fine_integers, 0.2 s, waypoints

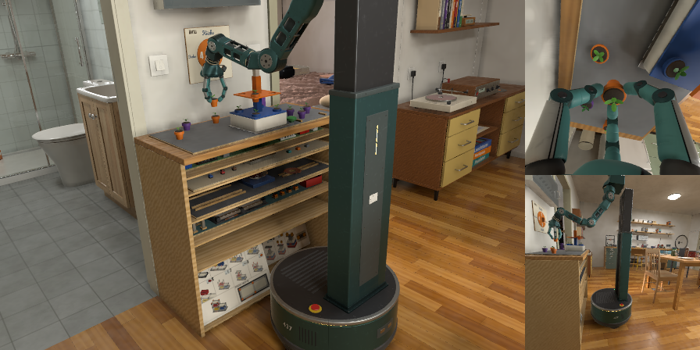R 580 135 950, -2 6 -100, -99 17 3, 33, tips 0 -24 152, 24 14 152, -20 12 152. Base. Camera -976 1150 1307, 72 -59 -37, -65 -76 -4
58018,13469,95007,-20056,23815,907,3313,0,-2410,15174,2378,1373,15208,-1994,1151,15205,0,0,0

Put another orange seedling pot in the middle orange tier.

55272,9506,98461,-19115,24695,325,1814,0,-1608,14863,1263,722,14768,-893,508,14687,-1,0,-4
